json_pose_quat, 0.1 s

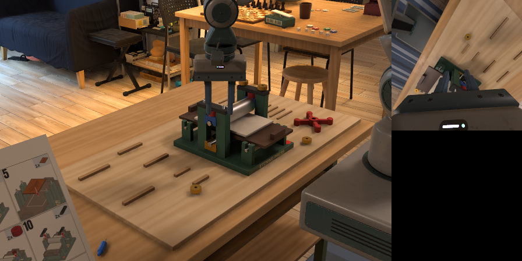R 440 130 181, 1 0 -100, 76 65 0, 37. Base. Camera -227 935 615, 61 -67 -42, -74 -67 -2
{"arm": {"position": [0.440, 0.130, 0.181], "rotation": [0.004, 0.417, 0.909, 0.001], "gripper": 0.037}, "base": [0.000, 0.000, 0.000]}

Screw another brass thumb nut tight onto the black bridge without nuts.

{"arm": {"position": [0.433, 0.177, 0.161], "rotation": [0.004, 0.230, 0.973, 0.001]}}
